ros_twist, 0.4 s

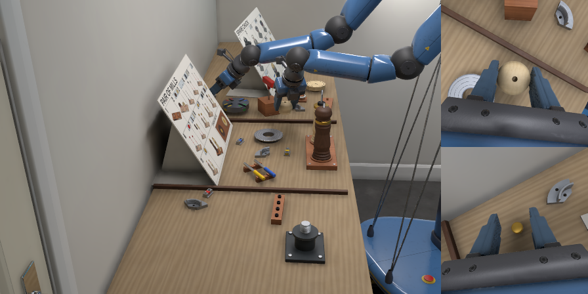R 724 -418 883, 53 -47 -71, -66 -75 0, 46. L 541 -142 910, -2 -50 -87, -100 5 -1, 48. Base. Camera 1161 1468 1614, -21 -87 -45, -97 25 -4

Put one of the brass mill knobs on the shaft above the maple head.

right_twist: {linear: {x: 0.000, y: 0.000, z: 0.000}, angular: {x: 0.00, y: 0.00, z: 0.00}}
right_gripper: {position: 0.046}
left_twist: {linear: {x: -0.042, y: 0.154, z: 0.174}, angular: {x: 0.00, y: 0.01, z: 1.03}}
left_gripper: {position: 0.038}
cmd_vel: {linear: {x: 0.000, y: 0.000}, angular: {z: 0.000}}
